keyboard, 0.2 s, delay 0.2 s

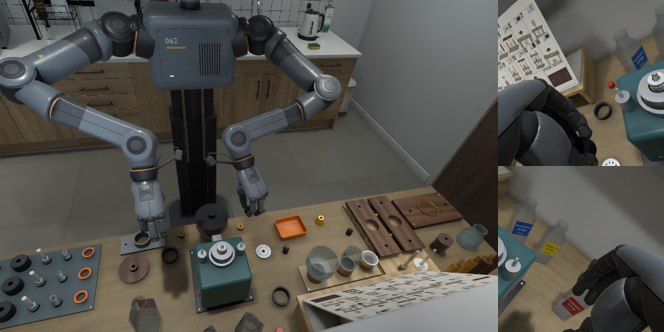R -185 638 439, 0 100 0, 26 0 -97, 40, tips 17 18 124, 26 75 125, 6 74 125, -13 40 67. L 55 672 539, 0 100 -1, -61 1 79, 17, tips 17 -29 123, 25 -61 124, 6 -63 125, -14 -43 56. Base. Camera 915, 6 68 73, 100 -8 0

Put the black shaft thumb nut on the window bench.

R> d41 f9 s3 x9 thumb 0 0 -1 index 0 -1 0 middle 0 -1 0 L> d11 f30 w32 e7 x15
